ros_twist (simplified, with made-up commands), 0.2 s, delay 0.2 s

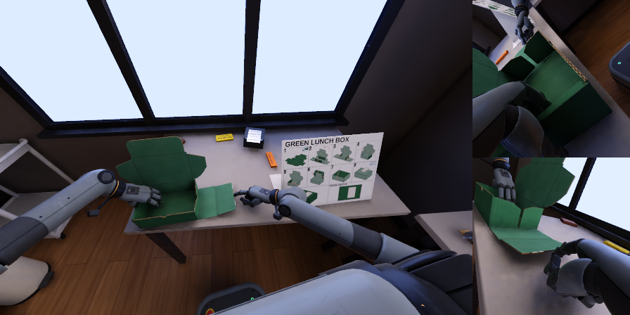R 442 -151 777, 6 44 -90, 82 49 29, 0, tips 35 77 95, 30 113 119, 6 40 65, -13 38 59. L 530 263 802, 11 4 -99, 5 100 5, 46, tips 17 -15 124, 26 -77 125, 6 -79 125, -15 -78 121. Base. Head -14 46. Camera 122 -23 1429, 68 -17 -72, -25 -97 0

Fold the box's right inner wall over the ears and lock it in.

right_twist: {linear: {x: -0.001, y: -0.001, z: 0.002}, angular: {x: 0.04, y: 0.00, z: -0.01}}
right_gripper: {position: 0.000}
right_thumb: {thumb_x: 0.000, thumb_y: 0.000, thumb_z: 0.000}
right_index: {index_x: 0.000, index_y: 0.000, index_z: 0.000}
right_middle: {middle_x: 0.000, middle_y: 0.000, middle_z: 0.000}
right_ring: {ring_x: 0.000, ring_y: 0.000, ring_z: 0.000}
left_twist: {linear: {x: -0.001, y: -0.002, z: 0.004}, angular: {x: 0.00, y: 0.00, z: 0.00}}
left_gripper: {position: 0.056}
left_thumb: {thumb_x: 0.000, thumb_y: 0.000, thumb_z: 0.000}
left_index: {index_x: 0.000, index_y: 0.000, index_z: 0.000}
left_middle: {middle_x: 0.000, middle_y: 0.000, middle_z: 0.000}
left_ring: {ring_x: 0.000, ring_y: 0.000, ring_z: 0.000}
cmd_vel: {linear: {x: 0.000, y: 0.000}, angular: {z: 0.00}}
head: {pan: 0.00, tilt: 0.00}
